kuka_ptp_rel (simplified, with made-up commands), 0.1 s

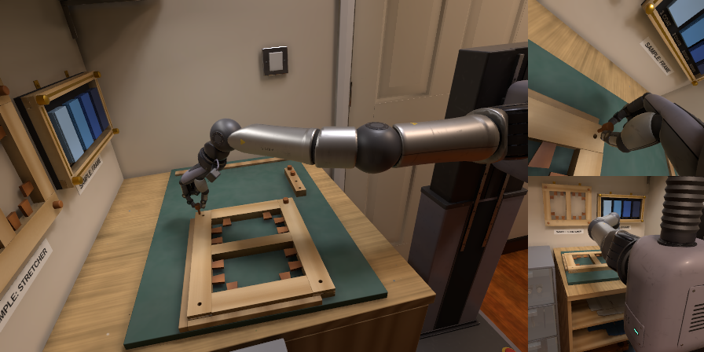R joints 107 84 -108 42 -83 55 168, -111 -788 70, 0 0 -100, -44 -90 0, 3, tips 12 29 104, 13 52 105, 6 37 56, -8 35 50. Torso joints 715. Base. Camera 514 -708 449, -88 13 -46, 18 98 -8

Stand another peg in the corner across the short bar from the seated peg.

GRIP(0.0)
